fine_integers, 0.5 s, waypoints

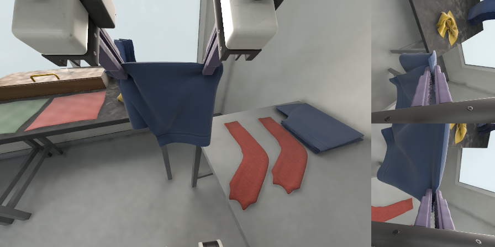R 451 -92 340, 65 3 -76, 76 -1 65, 7. L 450 109 339, 64 3 -77, 77 -1 64, 7. Base. Head -6 43. Camera 153 -8 441, 73 -7 -68, -10 -100 0
45133,-9180,34000,18249,18230,6945,685,44972,10909,33894,18314,18256,6951,734,0,0,0,-999,7496

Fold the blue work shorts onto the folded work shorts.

45147,-9179,33986,18224,18207,6982,709,44988,10942,33920,18363,18149,6943,459,2076,0,0,-996,7495
